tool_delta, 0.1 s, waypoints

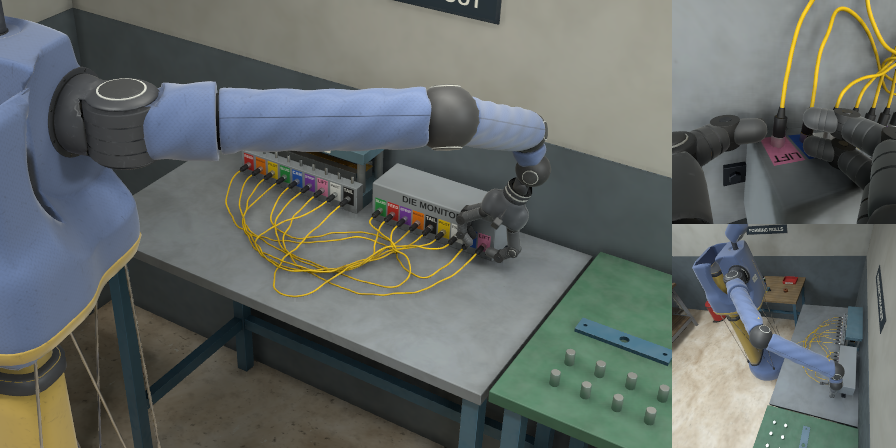R 333 1369 1999, -36 91 18, -80 -40 45, 34, tips 0 -28 159, 15 27 160, -15 30 160. Base. Camera 1414, 0 55 84, 100 0 0

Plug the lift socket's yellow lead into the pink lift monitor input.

R537528443510500502498t500499501i500501500m500498500 B500500500
